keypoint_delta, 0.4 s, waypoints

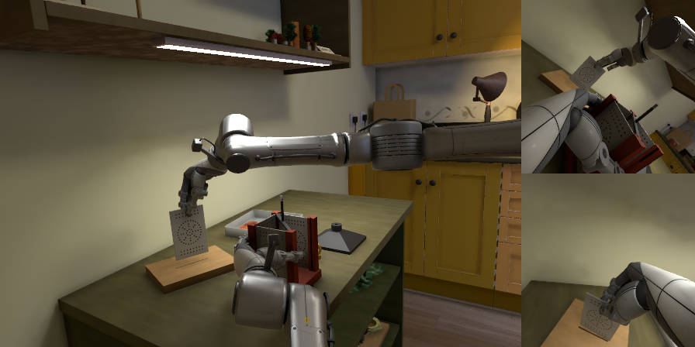R -194 250 862, -31 94 -15, -56 -5 83, 0, tips 17 44 134, 25 59 135, 6 57 135, -11 47 61. L 14 307 736, 59 13 80, 80 0 -60, 104, tips 9 8 132, 25 -119 130, 7 -114 134, -11 -116 130. Base. Camera 409, -1 19 98, 100 6 0

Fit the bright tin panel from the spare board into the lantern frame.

R501497497502500497497500505t499512496i499494498m500494497r500500500 L500499500492501506508502494t496488501i500511504m500505501r500507502 B500500500
